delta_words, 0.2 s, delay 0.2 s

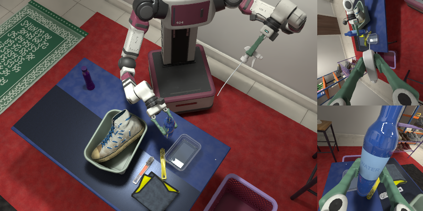R 20 1334 642, 54 33 -78, -83 8 -55, 41. L 363 1106 885, -55 71 -45, 33 68 66, 20. Camera 1570, -2 87 50, 100 2 0

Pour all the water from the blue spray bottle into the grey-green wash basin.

R left 64 down 7 near 33 tipaway 10 cw 19 tipright 18 close 8 L right 0 close 19
